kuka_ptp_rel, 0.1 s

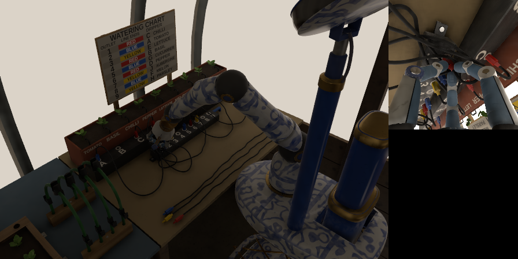R joints -54 37 -38 110 23 12 12, 593 163 76, 53 -6 -85, 84 -8 53, 11, tips 0 -19 147, 11 4 144, -9 3 143. Torso joints 489. Base. Camera -322 887 1037, 55 -57 -62, -73 -68 -1

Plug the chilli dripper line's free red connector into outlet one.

PTP_REL {A1 -0.16, A2 -0.03, A3 -0.01, A4 0.26, A5 0.03, A6 -0.21, A7 0.07}
GRIP(34.0)
SET_index({index_x 1.8, index_y 2.0, index_z -0.7})
SET_middle({middle_x -2.1, middle_y 1.7, middle_z -0.5})
